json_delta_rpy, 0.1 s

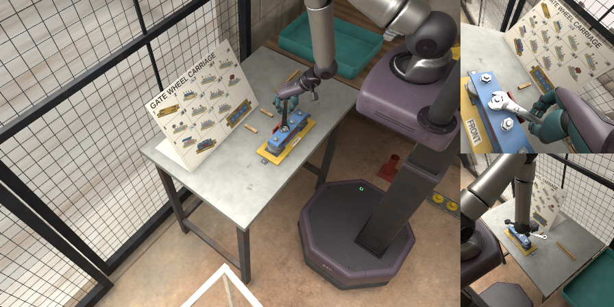R 407 101 882, 2 2 -100, 87 49 3, 13, tips 16 33 124, 24 60 126, 6 61 125, -10 44 56, -22 42 51. Base. Camera -75 898 1883, 42 -42 -81, -76 -65 -6

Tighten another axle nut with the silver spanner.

{"arm": {"grip": 0.01}}
